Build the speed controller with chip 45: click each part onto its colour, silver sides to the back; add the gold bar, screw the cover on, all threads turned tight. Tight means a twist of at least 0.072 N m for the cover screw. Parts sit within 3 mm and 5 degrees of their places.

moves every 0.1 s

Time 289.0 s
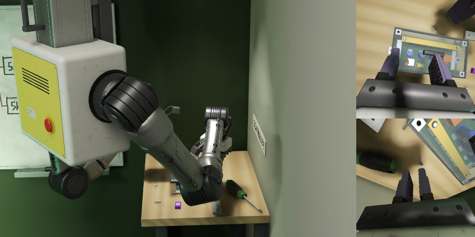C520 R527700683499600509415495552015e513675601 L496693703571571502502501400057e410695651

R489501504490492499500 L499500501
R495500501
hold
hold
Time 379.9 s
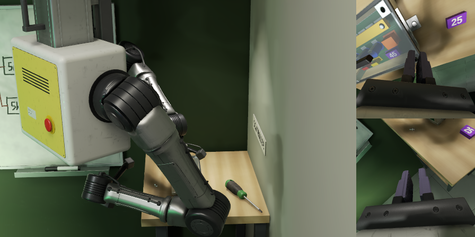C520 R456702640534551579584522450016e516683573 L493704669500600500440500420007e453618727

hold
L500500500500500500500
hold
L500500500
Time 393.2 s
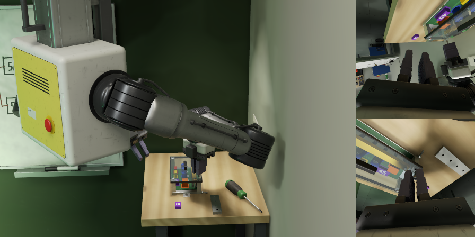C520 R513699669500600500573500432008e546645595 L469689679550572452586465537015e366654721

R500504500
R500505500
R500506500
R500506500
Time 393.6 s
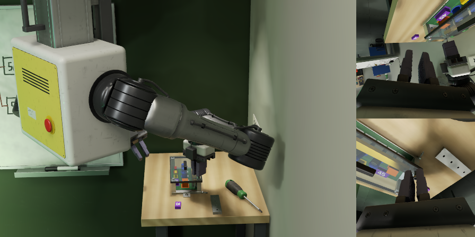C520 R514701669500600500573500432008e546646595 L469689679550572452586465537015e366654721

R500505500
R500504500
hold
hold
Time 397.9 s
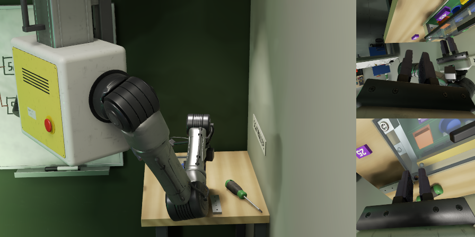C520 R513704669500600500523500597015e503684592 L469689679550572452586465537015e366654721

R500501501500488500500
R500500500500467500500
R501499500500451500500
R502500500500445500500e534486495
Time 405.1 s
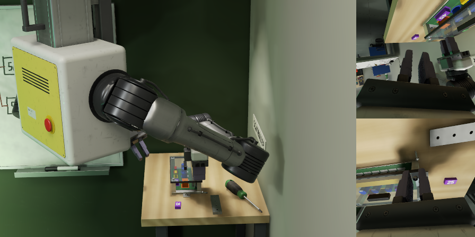C520 R513704669500600500516500401015e543653593 L469689679550572452586465537015e366655720

R500500500500446500500
R500500500500445500500
R500500500500449500485
R500499500500473500500
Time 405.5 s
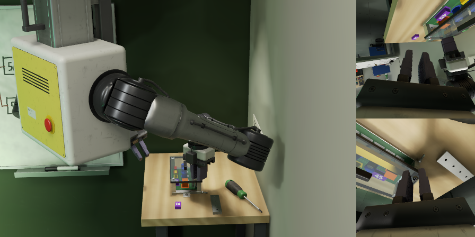C520 R514704669500600500580500440015e546646595 L469689679550572452586465537015e366655720

R500500500500501500500
R500500500500528500500
R500500500500545500500
R500500500500553500500
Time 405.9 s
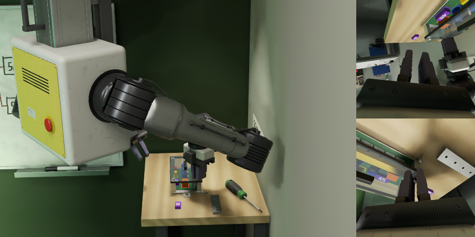C520 R513704669500600500560500420008e545649594 L469689679550572452586465537015e366655720

R500500500500554500500
R500500500500555500500
R500500500500555501500
R500500500500555501500
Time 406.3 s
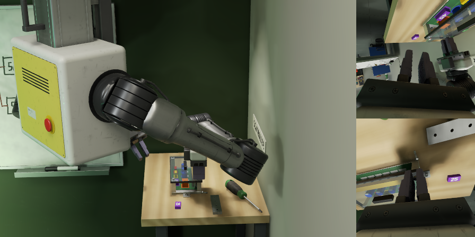C520 R513704669500600500486500401008e541656592 L469689679550572452586465537015e366655720

R500500500500555500500
R500500500500555500500
R500500500500555500500
R500500500500554500500
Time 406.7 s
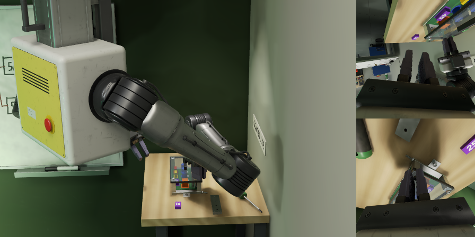C520 R513704669500600500420500440008e535663590 L469689679550572452586465537015e366655720

R500500500500554500500e486516497
R500500500500555500500
R500500500500555500500
R500500500500555500500
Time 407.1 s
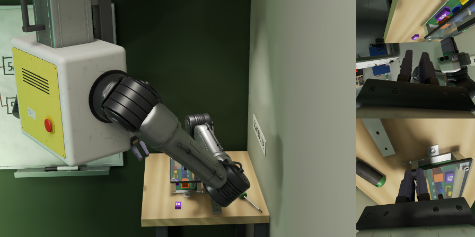C520 R513704669500600500401500513008e528670590 L469689679550572452586465537015e366655720

R500500500500555501500
R500500500500555501500
R500500500500555500500
R500500500500554500500
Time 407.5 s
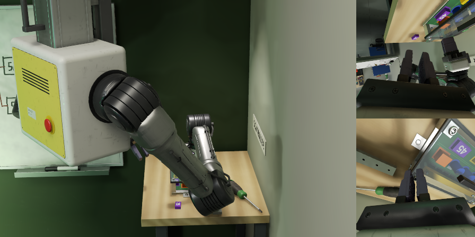C520 R513704669500600500440500580008e518677590 L469689679550572452586465537015e366655720

R500500500500554500500
R500500500500555500500e473512503
R500500500500551500500
R500500500500532500500
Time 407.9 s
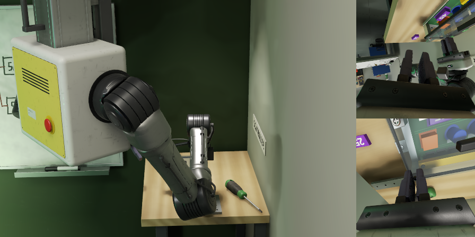C520 R513704669500600500512500599008e507682592 L469689679550572452586465537015e366655720

R500500499500513500500
hold
hold
R500500500500494500510
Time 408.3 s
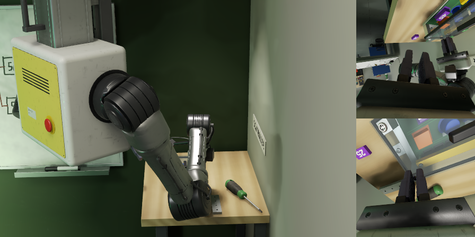C520 R513704669500600500523500597008e505683592 L469689679550572452586465537015e366655720

R500500500500485500507
R500500500500469500500
R500500500500454500500
R500500500500447500500
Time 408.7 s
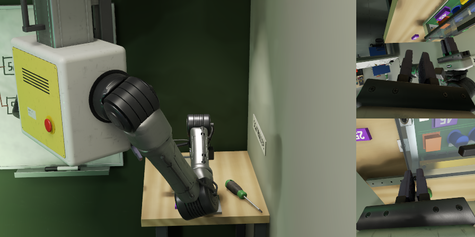C520 R513704669500600500483500599008e511681591 L469689679550572452586465537015e366655720

R500500500500445500500
R500500500500445500500e530483497
R500500500500445500500
R500500500500445500500
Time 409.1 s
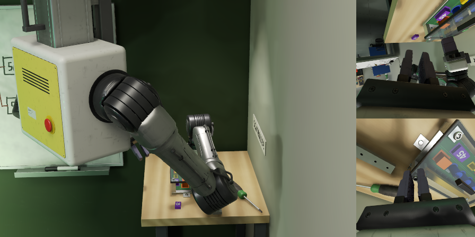C520 R513704669500600500419500558015e523674590 L469689679550572452586465537015e366655720

R500499500500445500500
R501499500500445500500
R500500500500446500500
R500500500500446500500
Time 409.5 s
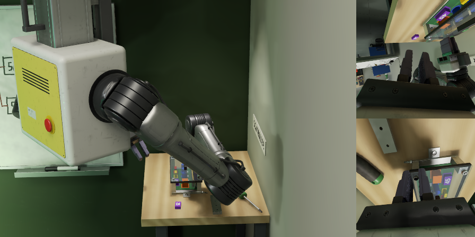C520 R514704669500600500401500484015e531667590 L469689679550572452586465537015e366655720

R500500500500445500500
R500500500500445500500
R500500500500446500500
R500499500500446500500
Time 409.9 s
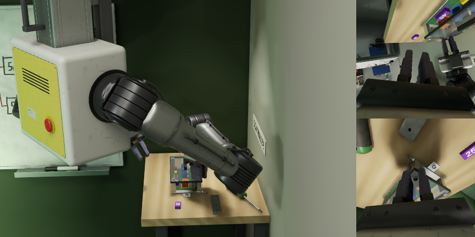C520 R513704669500600500442500419015e538660591 L469689679550572452586465537015e366655720

R500499500500445500500
R500500500500445500500
R500500500500445501500
R500500500500445501500
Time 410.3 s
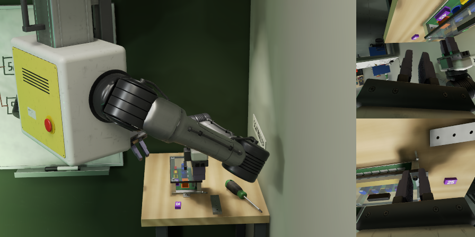C520 R513704669500600500516500401015e543653593 L469689679550572452586465537015e366655720

R500500500500446500500
R500500500500446500500
R500499500500450500485
hold
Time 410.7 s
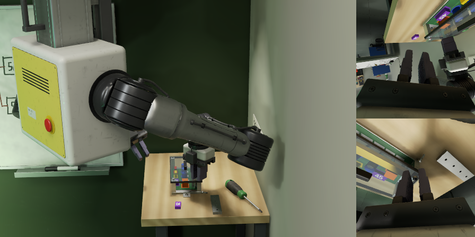C520 R514704669500600500580500439015e546646595 L469689679550572452586465537015e366655720

R500500500500500500500
R500501500500528500500
R500501500500546500500
R500500500500554500500
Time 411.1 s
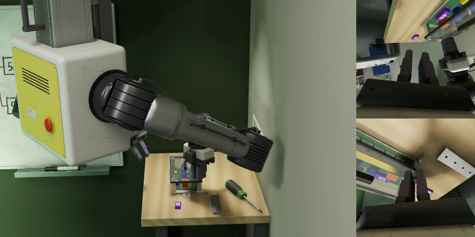C520 R513704669500600500560500420008e545648594 L469689679550572452586465537015e366655720

R500500500500555500500
R500500500500555500500
R500500500500555500500
R500500500500555500500
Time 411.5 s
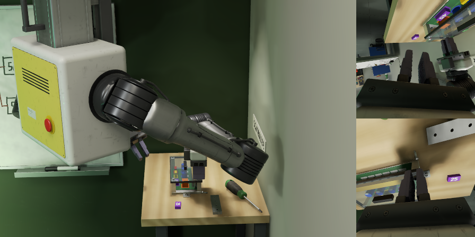C520 R513704669500600500486500401008e541655592 L469689679550572452586465537015e366655720

R500500500500555500500
R500500500500554500500
R500500500500554500500e488515496
R500500500500555501500
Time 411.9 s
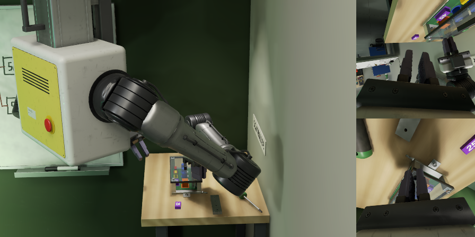C520 R513704669500600500420500440008e536662591 L469689679550572452586465537015e366655720

R500500500500555501500
R500500500500555500500
R500500500500555500500
R500500500500554500500
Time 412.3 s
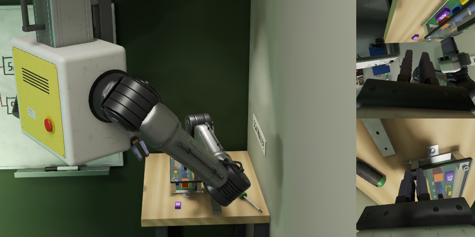C520 R513704669500600500401500514008e529670590 L469689679550572452586465537015e366655720

R500500500500554500500
R500500500500555500500
R500500500500555500500
R500500500500555500500
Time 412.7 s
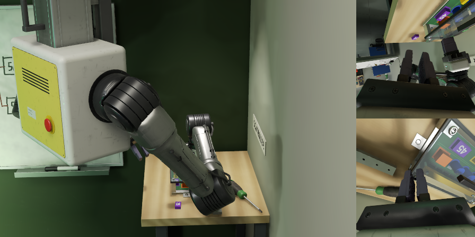C520 R513704669500600500440500580008e519677590 L469689679550572452586465537015e366655720

R500500500500554500500e475514501
R500500500500554500500
R500500500500551500500
R500500500500533500500
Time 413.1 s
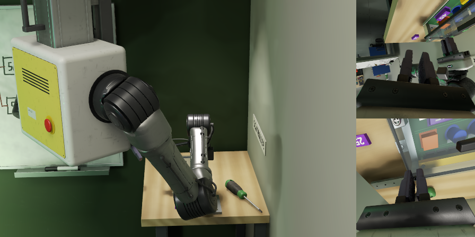C520 R513704669500600500511500599008e507682592 L469689679550572452586465537015e366655720

R500500499501513500500
hold
R500500499500500500500
R500500500500499500510
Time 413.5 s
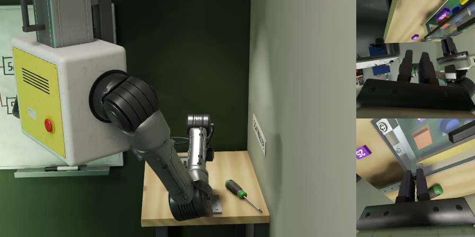C520 R513704669500600501523499597008e505683592 L469689679550572452586465537015e366655720

R500500500500494500507
R500500500500485500500
R500500500500469500500
R500500500500455500500e528488496
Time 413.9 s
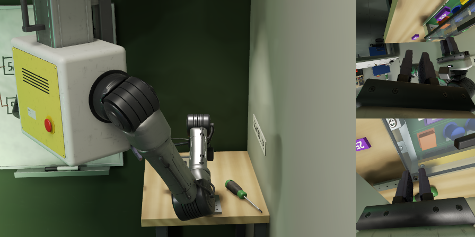C520 R513704669500600501501499600018e509682591 L469689679550572452586465537015e366655720

R501500500500447500500
R501500500500446500500
R500500500500445500500
R499500500500445500500
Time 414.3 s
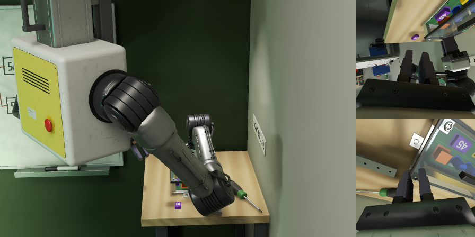C520 R513704669500600501431500573015e521676590 L469689679550572452586465537015e366655720

R500499500500446500500
R500499500500446500500
R501500500500445500500
R500500500500445500500
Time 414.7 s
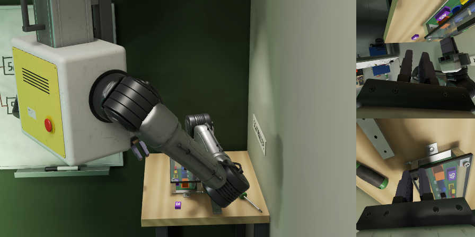C520 R513704669500600501400500503015e530669590 L469689679550572452586465537015e366655720

R500500500500446500500
R500500500500446500500
R500500500500445500500
R500499500500445500500
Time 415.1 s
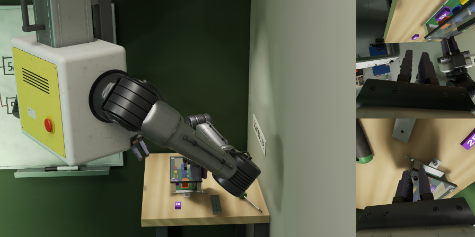C520 R514704669500600500427500432015e537661591 L469689679550572452586465537015e366655720

R500499500500445500500
R500500500500445500500
R500500500500445500500
R500500500500446500500
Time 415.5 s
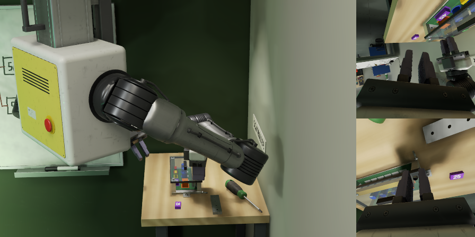C520 R513704669500600500497500400015e542654592 L469689679550572452586465537015e366655720

R500500500500446500500
R500500500500445500500
R500499500500445500500
R500499500500450500485
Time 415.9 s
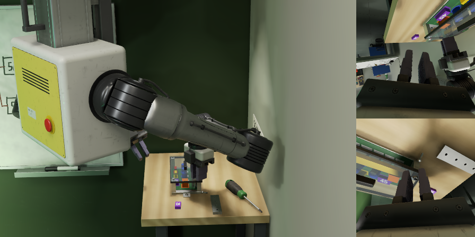C520 R513704669500600500568500427015e546647595 L469689679550572452586465537015e366655720

hold
R500500500500501500500
R500500500500528500500
R500500500500545500500
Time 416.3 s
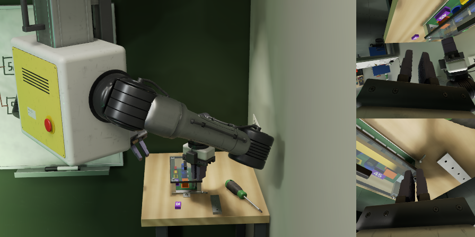C520 R513704669500600500574500432008e546647595 L469689679550572452586465537015e366655720

R500500500500553500500
R500500500500555500500
R500500500500555500500
R500500500500555500500e492514495
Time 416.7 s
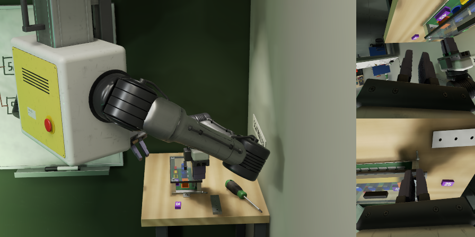C520 R513704669500600500506500400007e542653593 L469689679550572452586465537015e366655720

R500500500500555500500
R500500500500555500500
R500500500500555500500
R500500500500555500500
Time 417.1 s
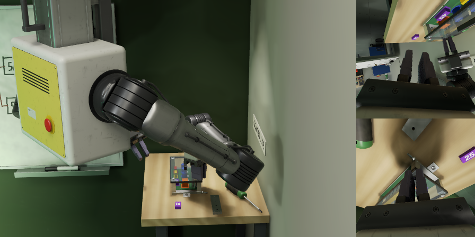C520 R513704669500600500433500425007e538660591 L469689679550572452586465537015e366655720

R500500500500555501500
R500500500500555501500
R500500500500554500500
R500500499500554500500
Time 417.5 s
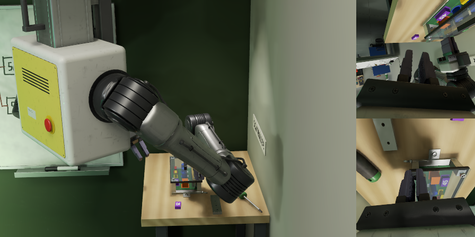C520 R513704669500600500400500494007e531667590 L469689679550572452586465537015e366655720

R500500499500554500500
R500500499500555500500
R500500500500555500500
R500500500500555500500
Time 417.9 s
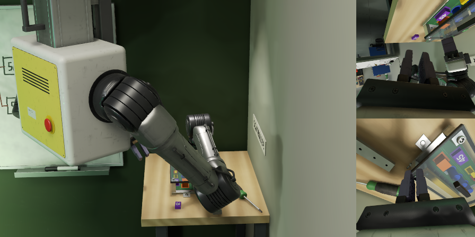C520 R513704669500600500425500566007e522675590 L469689679550572452586465537015e366655720

R500500500500555500500e476515501
R500500500500554500500
R500500500500554500500
R500500500500551500500
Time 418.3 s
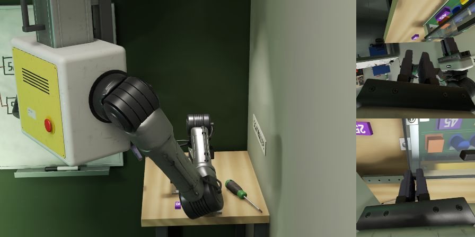C520 R513704669500600500493500600007e511681591 L469689679550572452586465537015e366655720

R500500499500533500500
R500500500500513500500
hold
hold
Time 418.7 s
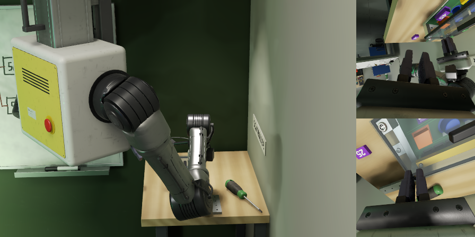C520 R513704669500600500523500597007e506683592 L469689679550572452586465537015e366655720

R500500500500494500510
R500500500500485500507
R500500500500469500500e520492496
R500500500500455500500
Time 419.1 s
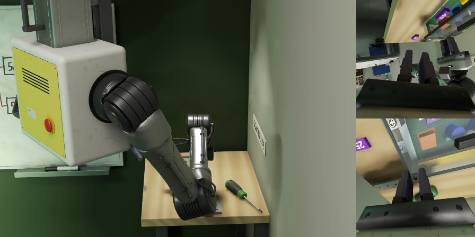C520 R513704669500600500501500600016e510681591 L469689679550572452586465537015e366655720

R501500500500447500500
R501500500500445500500
R500500500500445501500
R500499500500446501500
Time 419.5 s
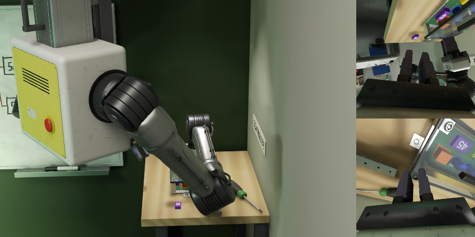C520 R513704669500600500431500573014e521675590 L469689679550572452586465537015e366655720

R500500500500446500500
R500500500500445500500
R500500500500445500500
R500499500500445500500
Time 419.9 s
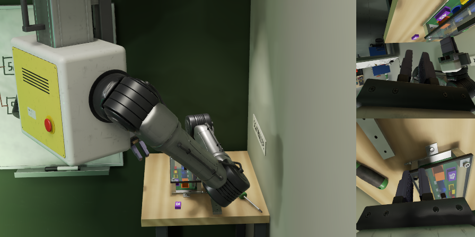C520 R513704669500600500400500503014e530668590 L469689679550572452586465537015e366655720

R500499500500446500500
R500500500500446501500
R500500500500445501500
R500500500500445500500
